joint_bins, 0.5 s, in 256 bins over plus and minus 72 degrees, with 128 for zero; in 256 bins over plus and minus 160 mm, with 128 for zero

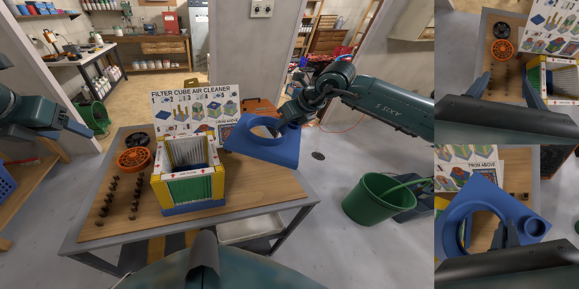R joints 83 59 -73 106 -104 75 25, 540 -253 253, 46 16 -87, 36 -93 2, 6. L joints 116 81 -92 129 -95 83 48, 423 319 330, 54 -2 -84, -1 -100 2, 70. Torso joints 414. Base. Head -4 41. Camera 113 -6 549, 75 -5 -66, -7 -100 0

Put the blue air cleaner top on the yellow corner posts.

136 105 125 143 113 156 196 0 128 128 128 128 127 128 128 161 130 128 128 128 128 128
